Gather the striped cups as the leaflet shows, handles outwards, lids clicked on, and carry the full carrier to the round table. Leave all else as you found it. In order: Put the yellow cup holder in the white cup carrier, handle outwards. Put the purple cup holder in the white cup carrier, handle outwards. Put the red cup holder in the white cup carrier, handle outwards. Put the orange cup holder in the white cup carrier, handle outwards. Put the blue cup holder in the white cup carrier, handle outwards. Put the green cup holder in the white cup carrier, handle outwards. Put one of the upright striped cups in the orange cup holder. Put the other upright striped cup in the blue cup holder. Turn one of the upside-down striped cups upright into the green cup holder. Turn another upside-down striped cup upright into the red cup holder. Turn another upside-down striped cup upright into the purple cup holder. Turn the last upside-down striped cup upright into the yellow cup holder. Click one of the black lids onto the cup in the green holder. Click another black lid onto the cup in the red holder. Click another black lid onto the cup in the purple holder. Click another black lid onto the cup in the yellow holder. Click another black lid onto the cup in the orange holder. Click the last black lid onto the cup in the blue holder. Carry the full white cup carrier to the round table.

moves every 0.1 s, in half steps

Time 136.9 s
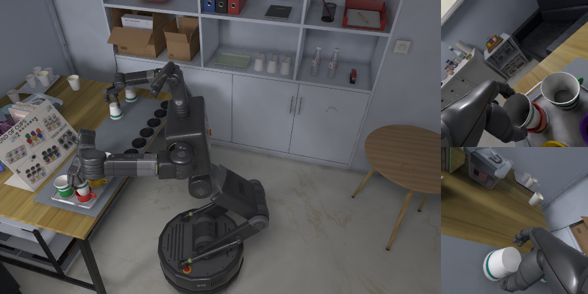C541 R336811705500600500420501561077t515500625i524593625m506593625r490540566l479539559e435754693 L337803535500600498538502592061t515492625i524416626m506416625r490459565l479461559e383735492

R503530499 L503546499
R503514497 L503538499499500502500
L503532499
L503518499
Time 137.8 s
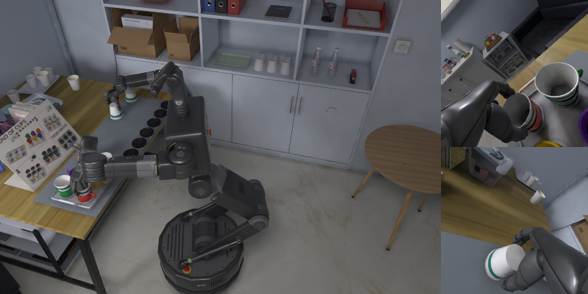C541 R336816705500600500421500561071t515503625i524588625m506589625r490540566l479539559e435755693 L337813535499600497538503592061t515492625i524416626m506416625r490459565l479461559e382741494

Rt500511500i500494500m500490500 Lt500501500i500498500m500498500
Rt500503500i500496500m500495500 Lt500502500i500497500m500497500
Rt500503500m500498500 Lt500503500i500497500m500497500
Rt500505499i500496500m500496499 Lt500506500i500494500m500493500
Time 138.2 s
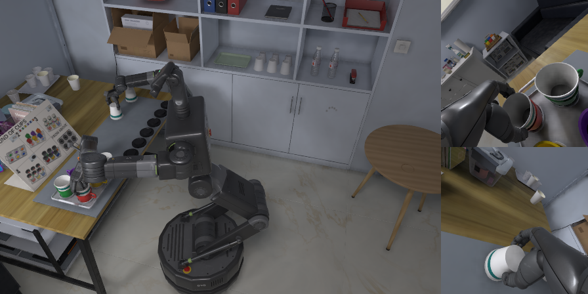C541 R336816705500600500421500561054t515511625i524580625m506581626r490540566l479539559e435755693 L337813535499600497538503592066t515494625i524413626m506413625r490459565l479461559e382741494

Rt501521497i499490499m500490497r500500497l500500498 Lt500511500i500489500m500488500
Rt502533492i498483497m500484495 Lt500511500i500488500m500488500r500500501l500500501
Rt502528495i498486498m500486497r500500497l501500497
Rt501522496i499487498m500487498r500500497
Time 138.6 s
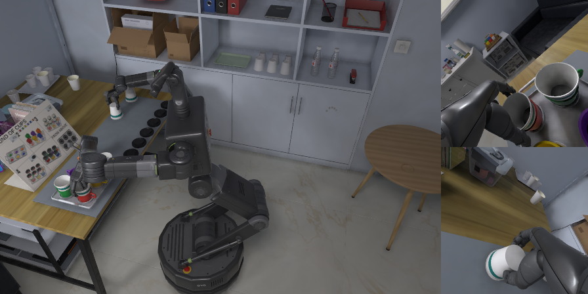C541 R336816705500600500420500561047t515516624i523578625m506578625r490540563l479540557e435755693 L337813535499600497538503592092t515507625i524399626m506400625r490459566l479461559e382741494

Rt501515498i500491499m500491499r500500497l501501498
R501494498t501510499i500494500m500494499r500500497l500501498 L501496498
R501480498t500507499i500497500m500497499r500500497l500500498 L501484498r500501500
R501460498t500504500i500498500m500498500l500500498 L503464499
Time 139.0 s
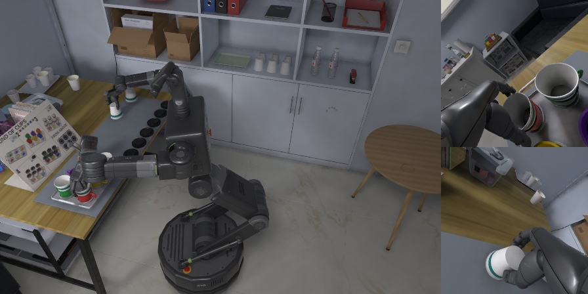C541 R336815705500600500420500561045t515516624i524576625m506576625r490540560l479540554e435755693 L337812535499600497538503592093t515507625i524399626m506400625r490459566l479461560e382741494

R503434499t500502500i500499500m500499500r500501498l500501498 L503440499e504466495
R504414495t500501500r499502500l500501500 L503422503505500498500e507452494
R502398484495504496500t500501500i499500500m500499500r500501501l500500502 L500420515521496491500
R500394468491510490500t501500500r500500503 L499432530538494486500
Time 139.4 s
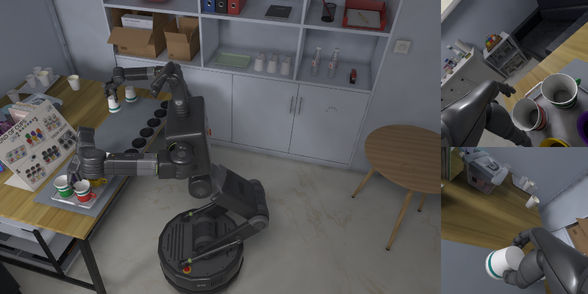C541 R337799704501600499421501562047t515515624i524577625m506577625r490541559l478541553e435752693 L337798537501600503537497593093t515507625i524399626m506400625r490460566l479461560e383733491

R498414441482518480500m500501500l500499503e447492482 L496456535546492482500
R498436417475524472500r500500503e425488473 L495470537548492483500
R499458404470528468500t499500500i501500500l501499502e417492466 L497478540550492484500
R500472400465530468500m500499500r500500502 L498482540552494485500
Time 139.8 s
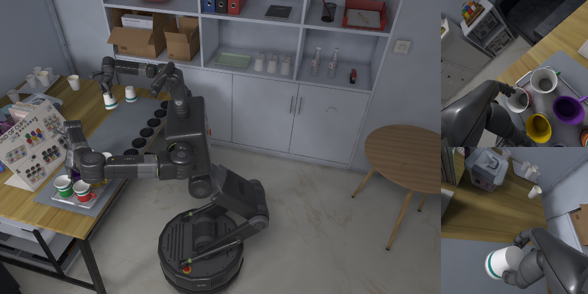C541 R336785689516597482433524571048t516514624i523577625m506578625r490541562l478540556e422750689 L336791547512592536530462588093t515507625i524399626m506400625r490460566l479461560e384734487

R502484401465532470500l500500501 L499482539551492486500
R504488402461532473500t500501500i500499500m500498500r500499501l500500501 L500484541551492486500
R504492402461530475500 L500484541551492486500
R504492402460530477500r500500501 L500486541551492486500
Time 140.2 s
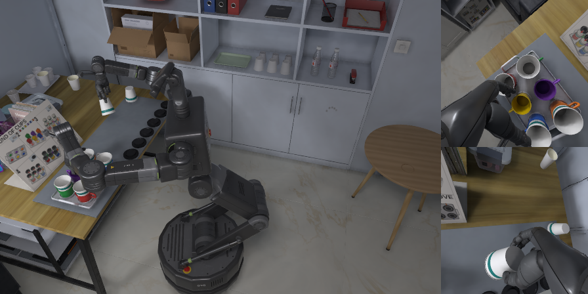C541 R337783671525587457454550573048t515513624i524577626m506577625r490540564l479539558e411751682 L336788555517576563521435573093t515507625i524399626m506400625r490460566l479461560e384741482

R505492400459530479500e470502479 L500486541551492486500
R505492405457530482500l500500501e485500489 L500486541550492488500e508540482
R506492403457532484500e496510494 L501488544552492489500
R507492404456532486500e501520498 L503488545551492491500
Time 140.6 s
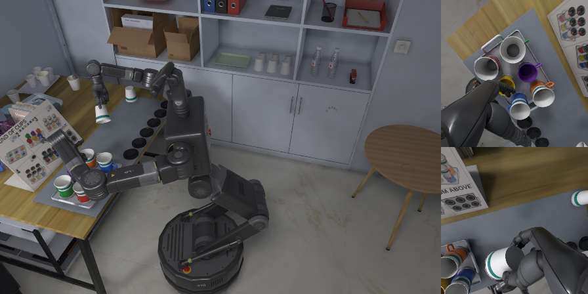C541 R337781651524566429477575562049t515513625i524577626m506577626r490541564l479539558e408752679 L336784565518547586511412546093t515507625i524399626m506400625r490460566l479461560e385750478

R508494402454532490500 L503490545551494491500
R508494402456532492500 L502488542551492493500
R509494400454530496500 L501488539546492493500
R509494400453530498500 L503490534541494495500
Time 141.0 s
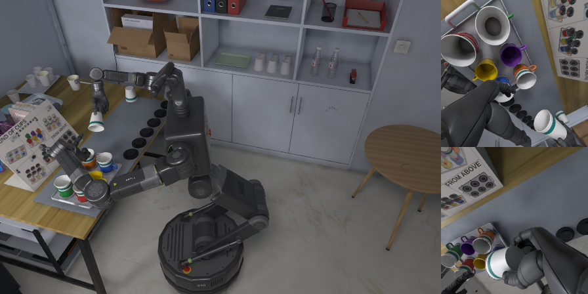C541 R338779628507537407495593536049t515513625i524577626m506577626r490541564l478539559e410758681 L335781576515510598503401510093t515507625i524399626m506400625r490460566l479461560e387762477

R510494409457528499500 L503492525532496496500
R508494423465526501500 L502494516520496498500
R506494440473520502500 L501496509512498498500
R504496458480512502500
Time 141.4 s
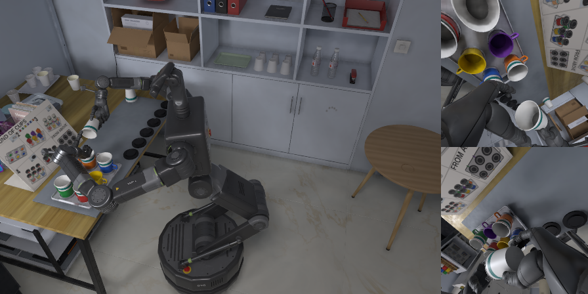C541 R339777611491512401500599512049t515513625i524577626m506577626r490541564l478539559e416764683 L335779580512493599501400493093t515507625i524399626m506400625r490460566l479461560e388768478

R503498477488506502500
hold
hold
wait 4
R501500498
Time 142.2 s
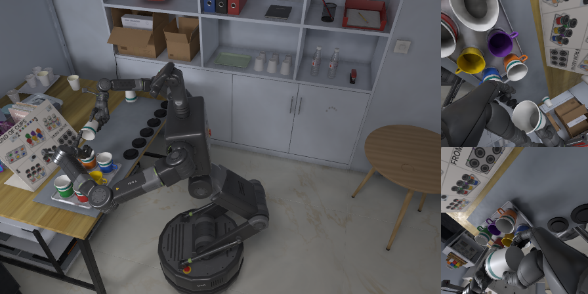C541 R339777609488507401500600507049t515513625i524577626m506577626r490541564l478539559e417765683 L335779580512493599501400493093t515507625i524399626m506400625r490460566l479461560e388768478

hold
hold
hold
L504496510
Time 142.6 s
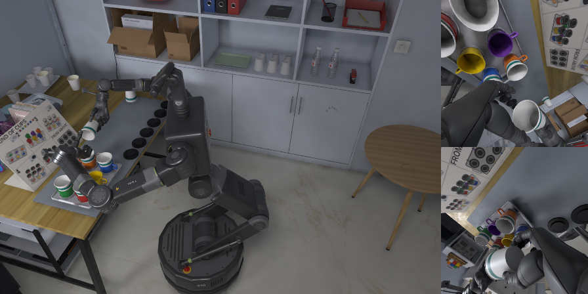C541 R339777609488507401500600507049t515513625i524577626m506577626r490541564l478539559e417765683 L335779580512493599501400493093t515507625i524399626m506400625r490460566l479461560e388768478

L507496525
L510494543
L509494547
L508494544
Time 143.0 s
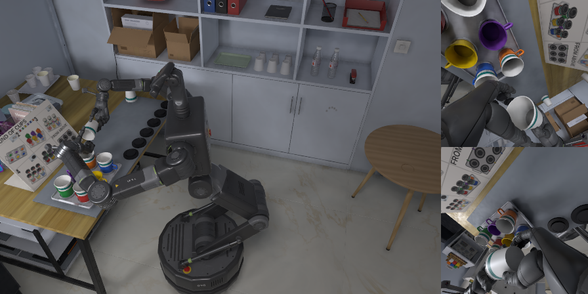C541 R339777609488507401500600507049t515513625i524577626m506577626r490541564l478539559e417765683 L336779589512493599501400493093t515507625i524399626m506400625r490460566l479461560e387768483

L507496531
R503496497 L505496515500498500500
hold
L503498499
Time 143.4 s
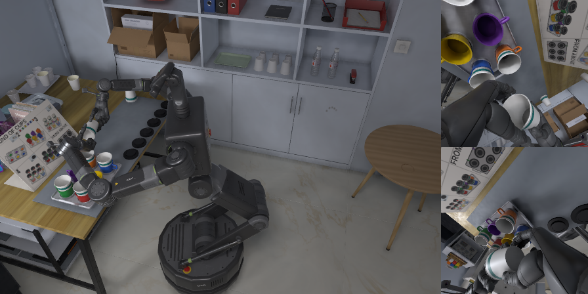C541 R339777609488507401500600507049t515513625i524577626m506577626r490541564l478539559e417765683 L337778592512493599501400493093t515507625i524399626m506400625r490460566l479461560e386768486

hold
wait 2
Lt500498500i500502500m500503500
Lt500493500i500507500m500508500
Lt500489500i500510500m500512500
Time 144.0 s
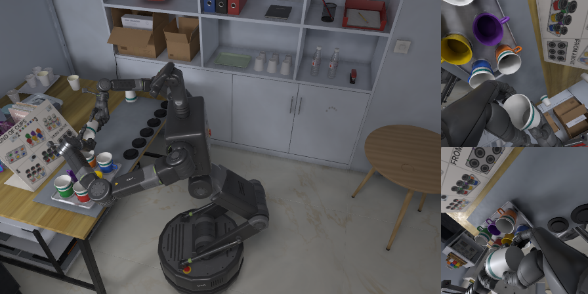C541 R339777609488507401500600507049t515513625i524577626m506577626r490541564l478539559e417765683 L337778592512493599501400493082t515502625i524405626m506405625r490460566l479461560e386768486

Lt500490500i500510500m500505500
Lt500497500i500503500m500505500
Lt500497500i500502500
Lt500497500i500500499
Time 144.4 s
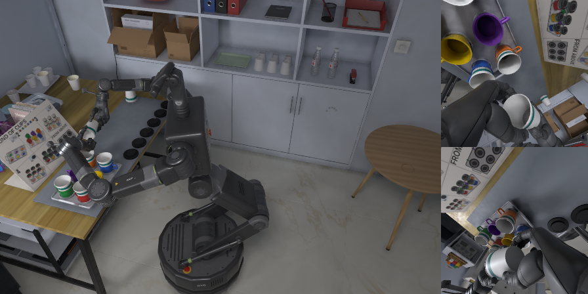C541 R339777609488507401500600507049t515513625i524577626m506577626r490541564l478539559e417765683 L337778592512493599501400493069t515495625i524411626m506412625r490460566l479461560e386768486

Lt501483499i499507500m500507499r500499498l500500498
Lt500499500i500501500m500501500r499500500l501500500
Lm500499500r500500501l500500501
Lt500505499r500500501l500500501
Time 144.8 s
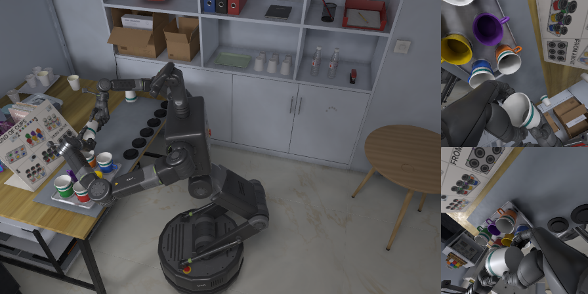C541 R339777609488507401500600507049t515513625i524577626m506577626r490541564l478539559e417765683 L337778592512493599501400493065t515493625i524413626m506413625r490460566l479461560e386768486

hold
Lt500501500
hold
Lt500499500
Lt500499500
Rt500501500
Rt500501500i500499500m500499500
Rt500499500i500501500m500501500
Rt500498500i500502500m500502500
Rt500497500i500503500m500503500
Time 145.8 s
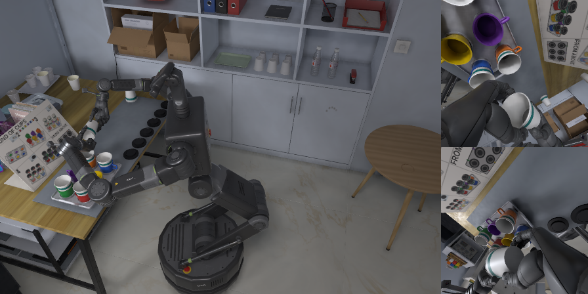C541 R339777609488507401500600507052t515511625i524578626m506578626r490541564l478539559e417765683 L337778592512493599501400493066t515494624i524413626m506413625r490460566l478461560e386768486

Rt500497500i500504500m500503500
Rt500492500i500510500m500510500r500500501
Rt500488500i500513500m500514500l500500501
Rt500492500
